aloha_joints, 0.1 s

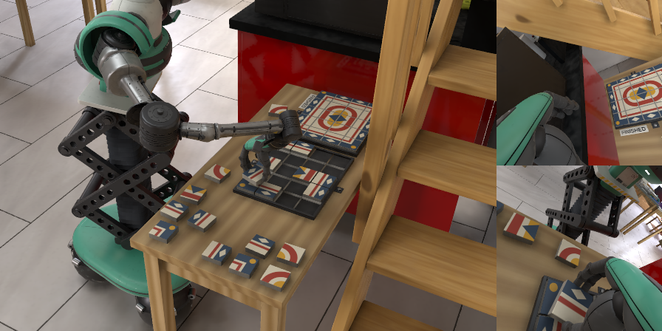R joints 73 54 -71 81 108 -103 -117, 451 -282 60, 0 0 -100, -81 59 0, 50, tips 15 13 124, 23 78 126, 6 78 126, -10 42 56, -22 42 51. L joints 85 61 -33 114 72 -107 39, 479 275 382, 0 0 -100, -100 0 0, 96, tips 15 12 123, 21 -106 124, 4 -106 125, -13 -107 122, -28 -104 102. Torso joints 211. Camera 624 -1619 1081, -12 79 -60, 99 15 1
[1.477, 1.059, -0.577, 1.996, 1.263, -1.864, 0.682, 1.00, 0.015, 0.012, 0.123, 0.021, -0.106, 0.124, 0.004, -0.106, 0.125, -0.013, -0.107, 0.122, -0.028, -0.104, 0.102, 1.279, 0.948, -1.237, 1.413, 1.891, -1.795, -2.043, 0.52, 0.015, 0.013, 0.124, 0.023, 0.078, 0.126, 0.006, 0.078, 0.126, -0.010, 0.042, 0.056, -0.022, 0.042, 0.051, 0.211]

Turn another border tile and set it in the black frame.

[1.478, 1.059, -0.577, 1.996, 1.263, -1.865, 0.683, 1.00, 0.015, 0.012, 0.123, 0.021, -0.106, 0.124, 0.004, -0.106, 0.125, -0.013, -0.107, 0.122, -0.028, -0.104, 0.102, 1.310, 0.819, -1.280, 1.384, 1.831, -1.859, -2.142, 0.37, 0.017, 0.041, 0.119, 0.022, 0.065, 0.123, 0.006, 0.065, 0.122, -0.011, 0.043, 0.055, -0.022, 0.042, 0.051, 0.211]
